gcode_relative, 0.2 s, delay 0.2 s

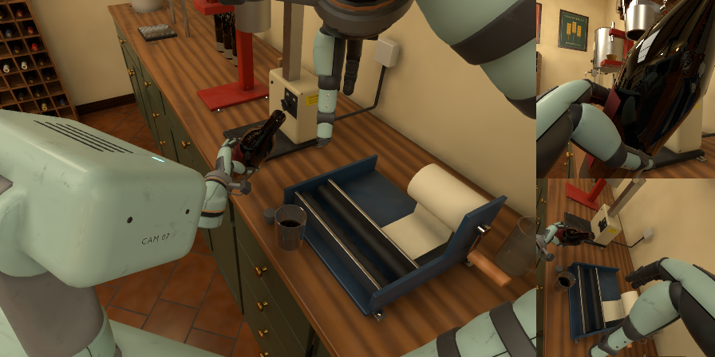R 293 -179 477, 0 0 -100, 100 0 0, 81, tips 13 -10 103, 18 89 104, 3 90 105. L 614 34 136, 82 -42 -40, -58 -62 -54, 64, tips 11 -1 104, 17 -79 107, 3 -77 106. Camera -10 -206 646, 72 22 -66, 29 -96 -1

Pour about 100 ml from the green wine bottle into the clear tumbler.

T1 G91 G1 X-0.2 Y-0.4 Z0.0
T2 G91 G1 X8.6 Y-4.2 Z0.2 A-6.0 B4.8 C-2.1 S49.5
